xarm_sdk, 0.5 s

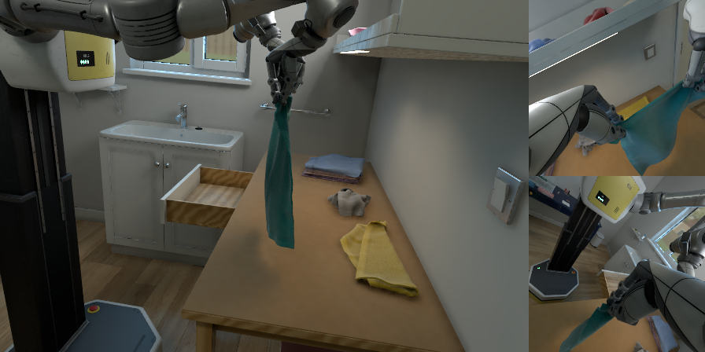R 663 -117 1263, 0 13 -99, -77 63 8, 0, tips 17 39 134, 26 53 135, 9 54 137, -11 52 132. L 663 72 1262, -1 -21 -98, -100 0 1, 0, tips 17 -42 135, 27 -53 135, 9 -55 136, -11 -51 132. Base. Camera 735 -962 1363, -10 94 -33, 99 14 8
right.set_servo_cartesian([662.6, -116.6, 1262.8, 175.2, 6.1, -130.0])
right.set_gripper_position(0)
right.move_thumb(16.7, 39.4, 134.4)
right.move_index(26.3, 52.8, 135.3)
right.move_middle(9.0, 53.9, 137.1)
right.move_ring(-11.0, 51.8, 131.7)
left.set_servo_cartesian([663.0, 72.4, 1262.1, 179.7, -12.1, -90.1])
left.set_gripper_position(0)
left.move_thumb(17.1, -42.4, 135.2)
left.move_index(27.1, -52.8, 135.3)
left.move_middle(9.1, -55.1, 136.2)
left.move_ring(-10.9, -51.2, 131.6)
base.move(0.0, 0.0, 0.0)

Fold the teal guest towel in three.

right.set_servo_cartesian([661.3, -115.9, 1264.0, 175.2, 6.1, -130.0])
right.move_thumb(20.7, 73.9, 118.2)
right.move_index(18.9, 32.6, 125.9)
right.move_middle(4.9, 40.8, 129.9)
right.move_ring(-11.0, 51.5, 131.6)
left.set_servo_cartesian([661.6, 71.6, 1262.5, 179.7, -12.1, -90.1])
left.move_thumb(22.1, -79.4, 117.3)
left.move_index(18.8, -33.1, 125.8)
left.move_middle(5.8, -42.6, 129.3)
